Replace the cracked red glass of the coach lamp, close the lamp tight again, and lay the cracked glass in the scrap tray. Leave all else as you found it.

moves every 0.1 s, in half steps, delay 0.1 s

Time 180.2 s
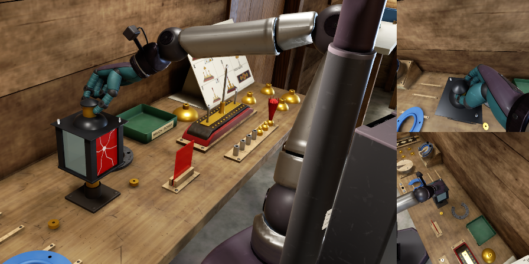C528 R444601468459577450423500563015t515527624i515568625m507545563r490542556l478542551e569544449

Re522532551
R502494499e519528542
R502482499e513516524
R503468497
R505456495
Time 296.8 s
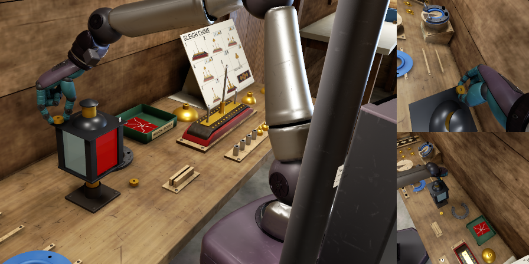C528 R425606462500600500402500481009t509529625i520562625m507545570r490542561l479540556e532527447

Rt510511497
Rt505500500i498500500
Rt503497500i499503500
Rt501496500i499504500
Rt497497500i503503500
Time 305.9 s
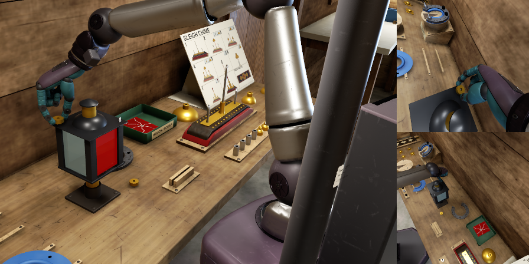C528 R425607463500600500402500481002t503534625i528557625m507545570r490542561l479540556e532527447

R502500499t509506499
Rt510506498i495494497
Rt511507498i495494497
Rt511508498i494494497
Rt511509498i494493497
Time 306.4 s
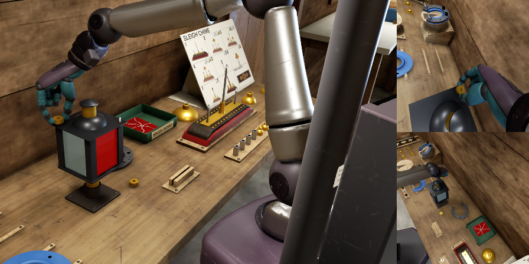C528 R425607462500600500402500481007t507531625i523560625m507545570r490542561l479540556e532527447

Rt511510497i495492497
Ri497491497
Rt505500500i497501500
Rt503498500i499504500
Rt501496500i499505500
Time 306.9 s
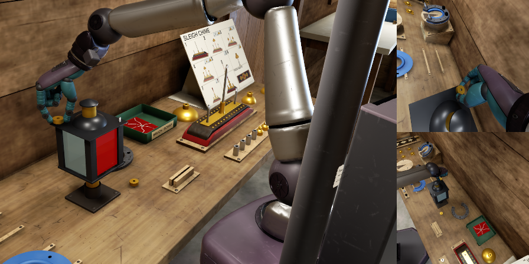C528 R425607462500600500402500481011t515528625i516563625m507545570r490542561l479540556e532527447

Rt498497500i503503500
Rt491500500i508500500
Rt487504500i513496500
Rt487507500i513494500
Rt493508499i506493499
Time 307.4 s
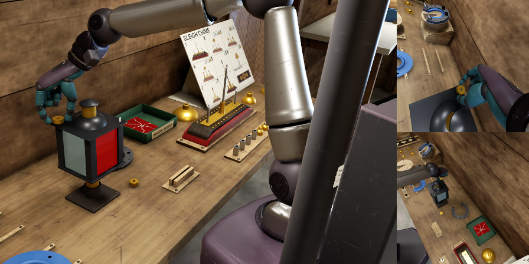C528 R425607462500600500402500481013t505527625i526565626m507545570r490542561l479540556e532527447

Rt501509499i499491498
Rt507510499i494490498
Rt508510499i494490498
Rt509507499i496493498
Rt509506499i496494497
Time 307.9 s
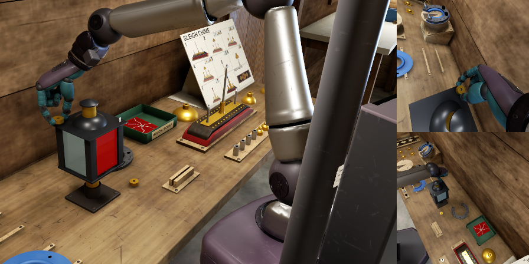C528 R425607462500600500402500481002t503534625i527557625m507545570r490542561l479540556e532527447

Rt510506499i496494497
Rt510507498i494494497
Rt511507498i494494497
Rt512508498i494493497
Rt511509497i495492497
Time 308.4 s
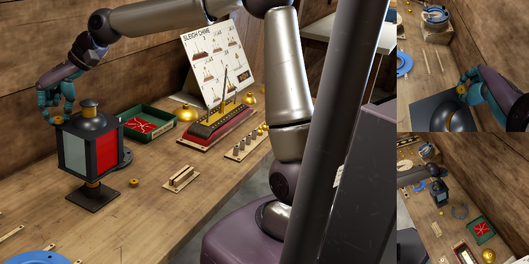C528 R425607462500600500402500481008t509529625i521561625m507545570r490542561l479540556e532527447

Rt510511497i496492497
hold
Rt503499500i498503500
Rt502496500i499505500
Rt499496500i501504500
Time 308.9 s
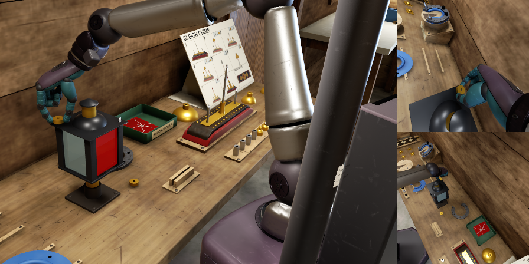C528 R425607462500600500402500481013t516527625i515565625m507545570r490542561l479540556e532527447

Rt494499500i506502500
Rt488503500i512498500
Rt486506500i513494500
Rt491507500i509493500
Rt498508499i502492499
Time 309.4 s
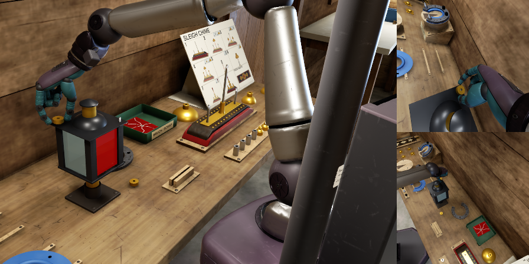C528 R425607462500600500402500481010t502528625i529563625m507545570r490542561l479540556e532527447

Rt505510499i496491498
Rt508511499i494490498
Rt509507499i495493498
hold
Rt509506499i496494497
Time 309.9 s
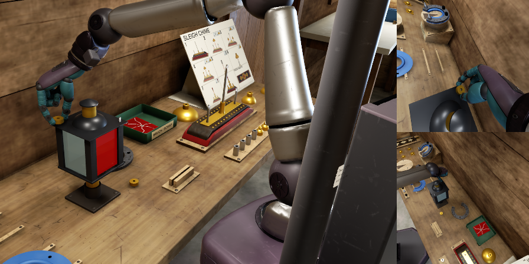C528 R425607462500600500402500481003t503533625i527558625m507545570r490542561l479540556e532527447

Rt510507498i495494497
Rt511507498i494494497
Rt512508498i494494497
Rt512509498i495493497
Ri496492497
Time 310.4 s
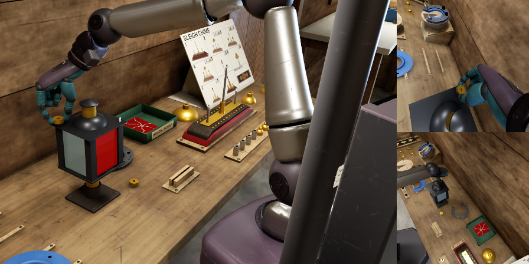C528 R425607462500600500402500481009t509529625i520561625m507545570r490542561l479540556e532527447

Rt509511497i497491497
Rt504509497i498492498
Rt502503498i499498499
Rt502497499i500504500
Rt502496500i500505500
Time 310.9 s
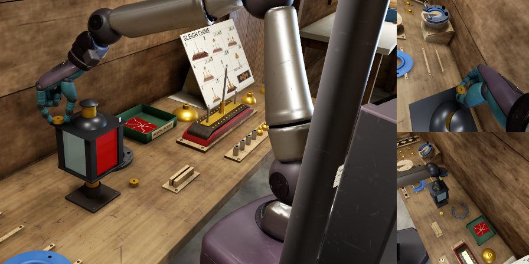C528 R425607462500600500402500481011t515528624i515563625m507545570r490542561l479540556e532527447

hold
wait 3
Rt499501500m500500501r500500501
Rm499500502r500498504l500499502
Rl500498503
Rt499506500i500496500m499499504r500498503l500499503
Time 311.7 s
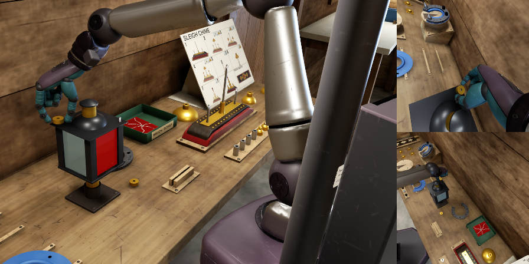C528 R425607462500600500402500481016t516525625i515568625m506544571r490541564l479540557e532527447

Rm500499503
Rt500505500i500496500r500500501
Rt500500499i500496500
Rt500502499i500499500
Rt500507499i500496499m500500499r500500499
Rt500512498i501492498m500500497r500500497l501500497
hold
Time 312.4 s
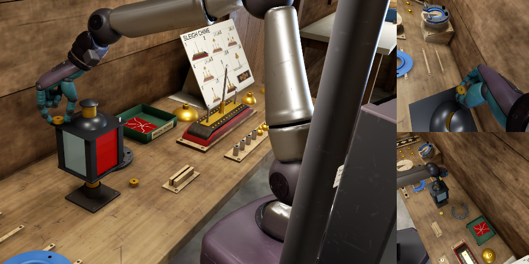C528 R425607462500600500402500481010t515528625i515564625m506543574r490540566l479539559e532527447

Rt500511497i501492498m500500497r500500497
Rm500500497r500500497l501500497
Rm500500497r500500497
Rm500500497r500500497
Rm500500497r500500497l500500498
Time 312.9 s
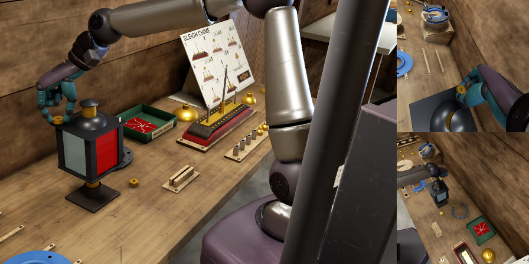C528 R425607462500600500402500481009t516529625i515563625m506544569r490540561l479539554e532527447

hold
Rm500500497r500501498l500501498
hold
hold
Rm500501498r499501499l500501499
hold
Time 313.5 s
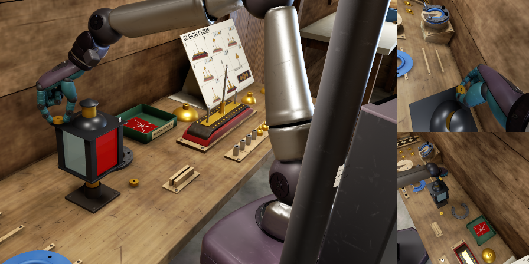C528 R425607462500600500402500481010t516529625i515563625m507545563r490541557l478541551e532527447

hold
Rr500501499l500501499
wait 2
Rt500508498m500500501r500500501l500500501
Rt500498500i500502500m500500502r500499502l500499502
Rt499495500i500505500m500500503r500499503
Rt495497500i504504500l501499502
Rt490500500i510501500m500500502r500500502
Rt486505500i513495500m500500502r500500502l501500502
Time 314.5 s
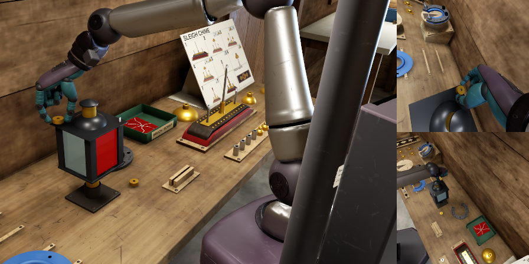C528 R425607462500600500402500481016t510525625i520567625m507545566r490541559l479541553e532527447

Rt488507500i512493500
Rt495508500i505493500m500500502
Rt503509500i498491499r500500501
Rt508511499i494490497l500500501
Rt510507500i495492498
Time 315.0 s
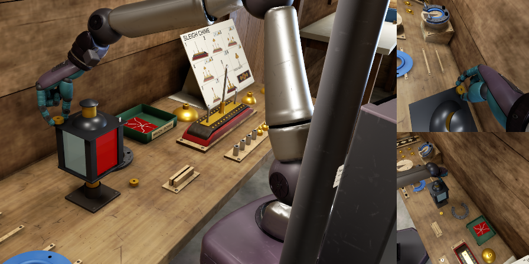C528 R425607462500600500402500481002t502534625i528557625m507545569r490541561l479541555e532527447

Rt509506499i496494498m500500501r500500501
Rt509506499i496494498
Rt509506498i495494497
Rt510506498i494494497
Rt511507498i494494497
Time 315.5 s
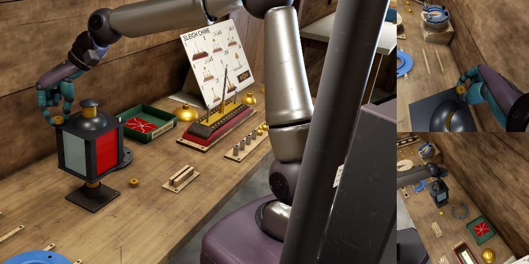C528 R425607462500600499402500481006t505531625i523560626m507545570r490541562l479541556e532527447

Rt512508498i494494497
R504498501i495493497
Rt510510497
Rt506511497
Rt503506499i499496499
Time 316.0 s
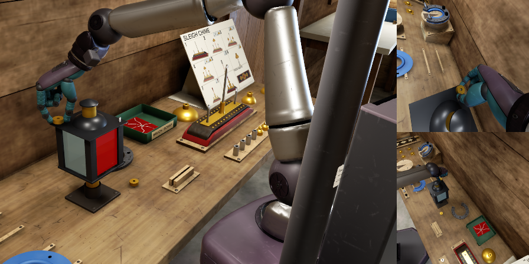C528 R425607462500600500402500481010t514529625i516563625m507545570r490541562l479541556e532527447

Rt502499500i499502500
Rt502496500i499505500
hold
hold
hold
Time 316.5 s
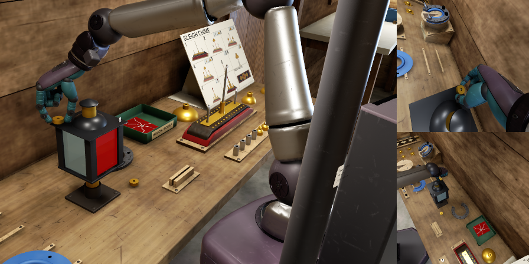C528 R425607462500600500402500481017t516525625i515568625m507545570r490541562l479541556e532527447

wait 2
Ri500501500m500500502r500500502l500500501
Rt500500499r500499503l500500502
Rt500505500i500498500m500499504r500499503l500498504
Rt500506500i500495500
hold
Rt499500500i500495500
Ri500495500
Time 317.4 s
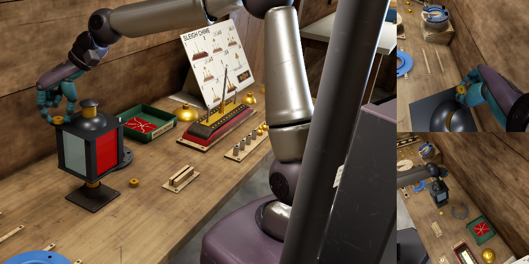C528 R425607462500600500402500481011t515527625i515563626m507544574r490540566l478539560e532527447

Rt500506499i500496499
Rt501511497i501493497m500500497r500501498l501501498
Rt501512497r500500497l501501497
Rt500512497i501492498m500500497
Rt500510497m500500497r500500497l501500497
Rm500500497r500500497
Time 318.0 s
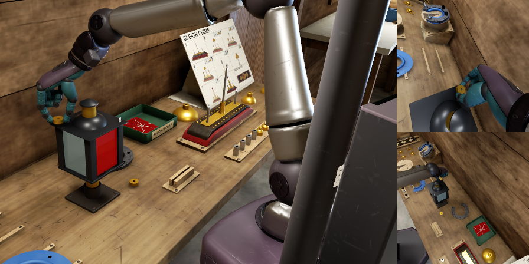C528 R425607462500600500402500481009t515530624i515563625m507544570r490540562l479540556e532527447

Rm500500497l500500498
Rm500500497r500500497l500500498
hold
Rm500500497r499501497l500501498
hold
Rm500500497l500501498
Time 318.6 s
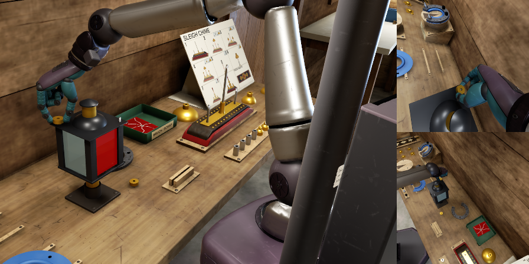C528 R425607462500600500402500481009t515529624i515563625m507544565r490541558l479540553e532527447

hold
Rm499501498r500501499l500501499
hold
hold
Rr500502499
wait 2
Rt500507498i501493498m500500501r500499501l500500501
Rt500498500i500503500m500500502r500499502
Rt499495500i500505500m500500503r500499503l500499502
Rt495497500i505504500
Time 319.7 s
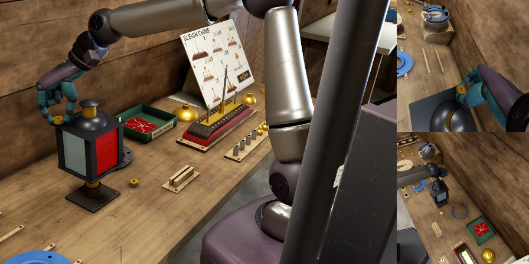C528 R425607462500600500402500481012t515528624i515564625m506545564r490542557l478542552e532527447

Rt489500500i510500500m500500502r500499502l501499502
Rt486505500i513495500m500499502
Rt488507500i511493500r500500502l501500502
Rt496508500i504492500m500500502
Rt504510499i498491498
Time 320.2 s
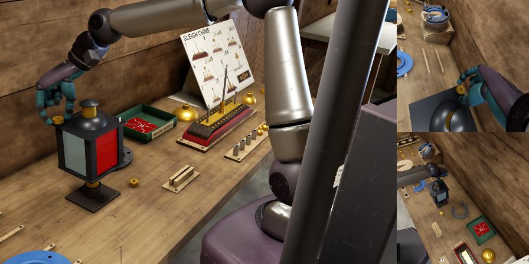C528 R425607462500600500402500481007t500530625i530562626m506544567r490541560l479540555e532527447

Rt508511499i494490497
Rt509507500i495493498
Rr500500501
Rt509506499i496494498m500500501l500500501
Rt510506498i495494497
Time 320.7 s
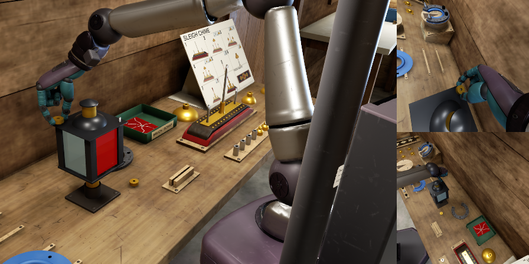C528 R425607462500600500402500481002t503534625i527558626m506545568r490542562l479541556e532527447

Rt511506498i494494497
Rt511506498i494494497
Rt511508497i494493497
Rt511509497i495492497
hold
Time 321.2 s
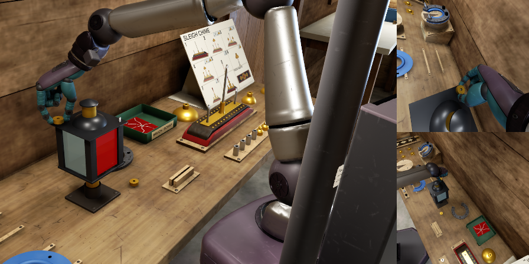C528 R425607462500600499402500481009t511529624i518562625m506545569r490542562l478541556e532527447

Rt504500500i497501500
Rt503498500i499504500
Rt501496500i499505500
Rt498497500i503503500
Rt492500500i508501500
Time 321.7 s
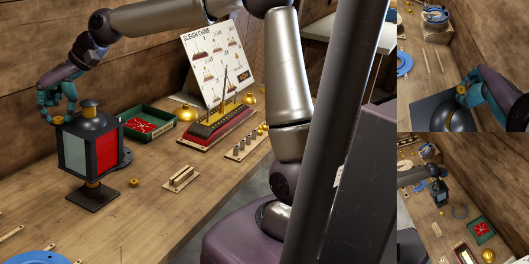C528 R425607462500600500402500481015t515525625i516567625m506545569r490542562l478541556e532527447

Rt487504500i513496500
Rt486507500i512494500
Rt493508500i507493500
Rt501509499i500492499
Rt507510499i495490498
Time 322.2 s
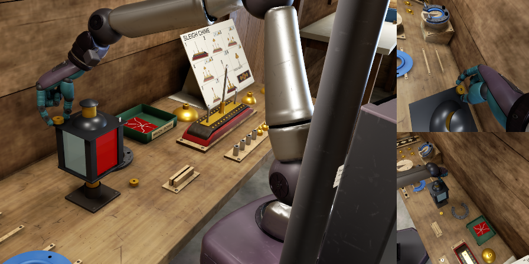C528 R425607462500600500402500481003t501534625i530559625m506545569r490542562l478541556e532527447

Rt508510499i494490498
Rt508506500i495493498
Rt509506499
Rt509506499i495494497
Rt511506498i495495497
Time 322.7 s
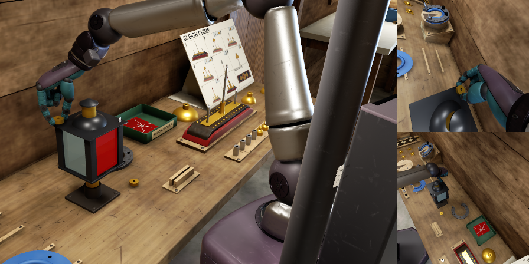C528 R425607462500600499402500481003t503533624i525559626m506545569r490542562l478541556e532527447

Rt511506498i494494497
Rt512507498i494494497
Rt512508497i495493497
Ri496492497
Rt509510497
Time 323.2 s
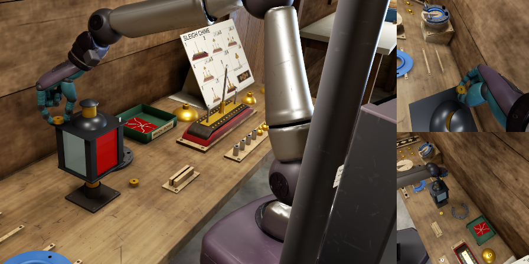C528 R425607462500600500402500481009t512529624i517562625m506545569r490542562l478541556e532527447

Rt504507498i499494498
Rt502501500i499501500
Rt501496500i499505500
hold
hold
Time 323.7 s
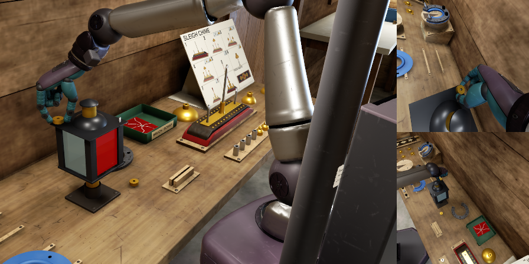C528 R425607462500600500402500481015t515526624i515566625m506545569r490542562l478541556e532527447

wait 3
Rm500500502r500499501l500500501
Ri500501500r500500502l501499503
Rm500500502
Rt500505500i500495500m500499504r500499503
R502498500i500495500
R502496500t500505500i500495500
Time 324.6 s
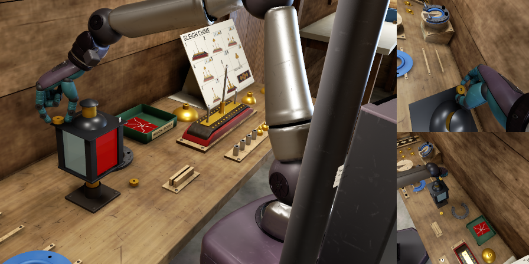C528 R425607462500600500402500481012t515528624i515565625m506543574r490540565l479540559e532527447

Rt500499500i500495500
Ri500495500
Rt500506498i500495498
Rt501514497i502491497m500500497r500500498l500500498
Rt501519495i502486495r500500497
Rt501517495m500500497l500500497
Ri502485495m500500497r500500497
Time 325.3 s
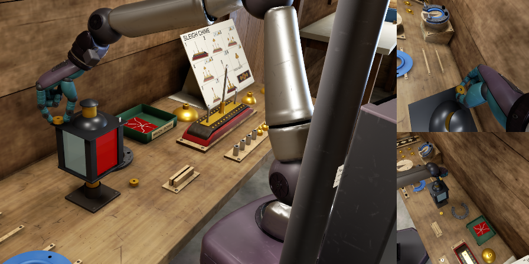C528 R425607463500600500402500481009t515529624i515562625m506544572r490540564l479540557e532527447

Rt501517495i503484495m500500497r500500497l501501498
R502498500500502500500i503484494m500500497r500500497l501501498
R502498500500510502500
R502498499500524500500m500500497r500500497l500500498
R504498499500538500500
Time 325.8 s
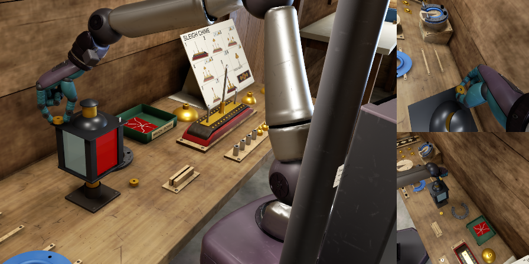C528 R425607463500600499401500486009t515529624i516562625m506544567r491540559l479540554e532526446

R504498499502546500500t501518495m500500497r499501498l500500498
R502498499502550500500
R504498501502550500500t504518495m500501498r500501499l500501498
R504498501500550500500
R504498501500550502500t508518495m500501498r500501499l500501499
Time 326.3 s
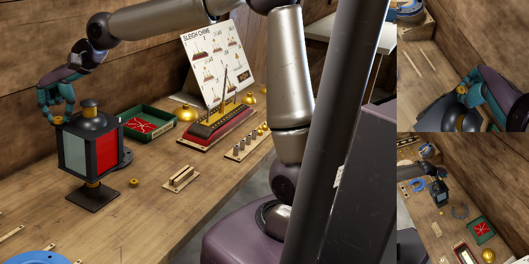C528 R425607462500600500403501522008t510530624i517561625m507545564r490541557l478541551e531523435

R504498501500550502500
R504498501500550500500
R504496501502544500500t512517495i501485495r499501499
R504496501502530500500
Rt515518495r500501499
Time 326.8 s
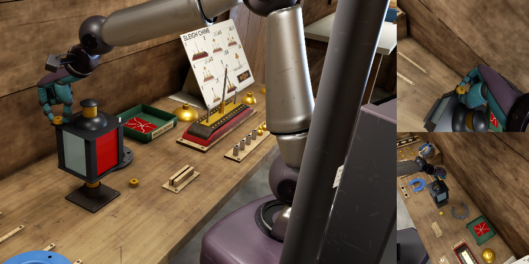C528 R425607463500600500412500548008t510530624i516561625m507545562r490542556l478542551e529522426

hold
hold
hold
R502498499
hold
hold
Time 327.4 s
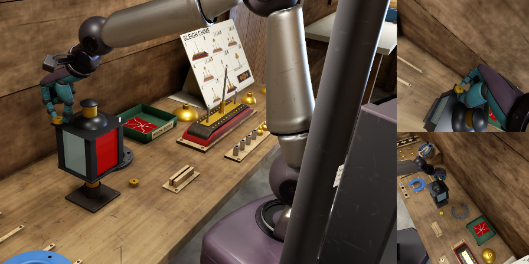C528 R426607464500600500414500551007t513531624i516561625m507545562r490543556l478542551e529521426

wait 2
Rt507512497i501490497
Rt502503499i500497499
Rt500499500i500501500
Rt500497500i500503500
Rt501495500i500505500m500500501r500500501
Rt503492500i500508500m500500502r500497503l500499501
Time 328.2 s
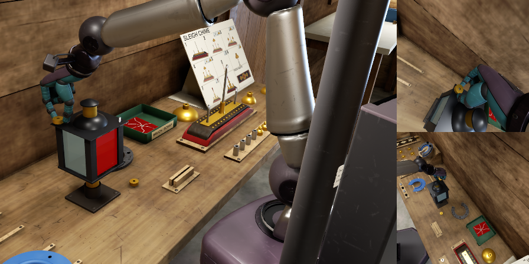C528 R426607464500600500414500550011t512528624i515564625m507545562r490543556l478542551e529521426

Rt503493500m500498507r500498506l501498505
Rt502497500m500499508r500499504l500499504
Rm500499508r500500506l500500504
Rt500501500m500500505r500501504l500499504
hold
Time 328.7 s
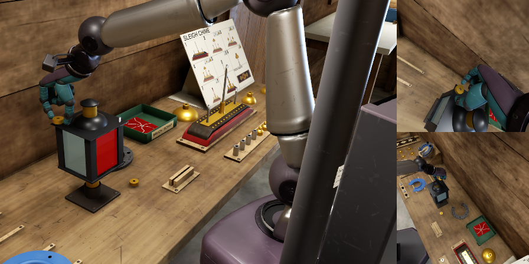C528 R426607463500600500414500550020t515522624i515571625m507543573r490540564l478540557e529521426

Rr500500502l501499503
Rm500500501
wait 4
R504498501
hold
hold
R504498501
hold
hold
hold
R503498497500494500500
R501498494500484500500
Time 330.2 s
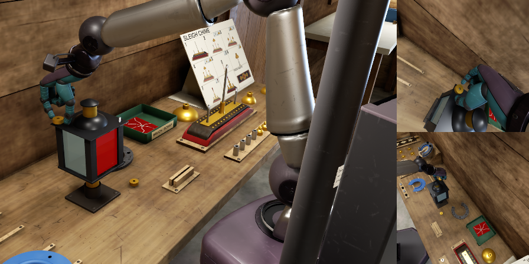C528 R426607464500600500414500550020t515522624i515571625m507543574r490540566l479539560e529521426

R501500494498458500500
R501500496498434500500
R502500499500410500500
R502496500500396502500
R502494500499410504500
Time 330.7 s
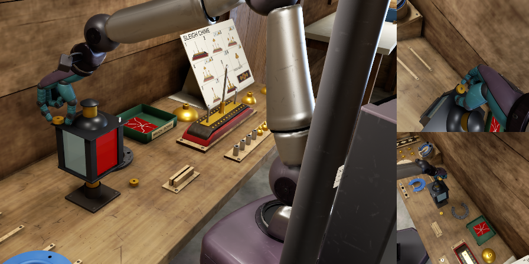C528 R426607463502600500400502507020t516523624i515571625m507543574r490540566l479539560e531524438

R501492502499440504500
hold
hold
R502498499
hold
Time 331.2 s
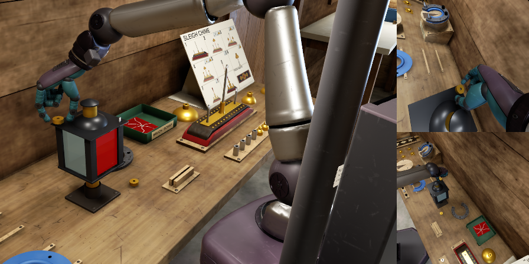C528 R425606463500600500402500481020t515522624i515571625m507543574r490540566l479539560e532526446

Rt500504500i500496500
hold
hold
Rt499503500i499496500
hold
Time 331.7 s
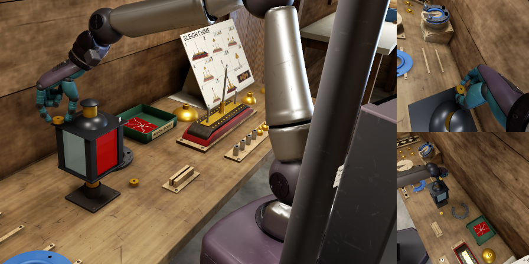C528 R425607463500600500402500481014t515527624i515567625m507543574r490540566l479539560e532527446

Rt500503500i500496500
Rt500503500i500495500
Rt500503500
hold
Rt501509498i502491497m500500498r500500498l500500498
Rt501514496i502486495m500500497r500500497
Rt501514496i502486495m500500497l501500497
Rt501516495i502484495m500500497r500500497
Rm500500497r500500497l501501497
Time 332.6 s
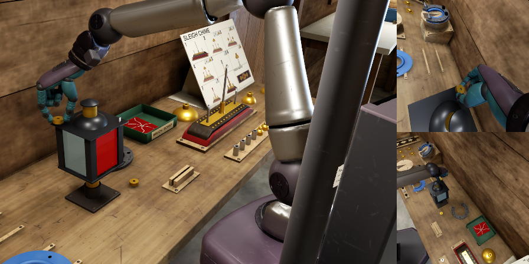C528 R425607463500600500402500481008t515530624i515563625m507543570r490540562l479539556e532527446

Rm500500497
Rm500500497r500500497l500500498
Rt501515496m500500497l500500498
Rm500500497r500501497l500500498
hold
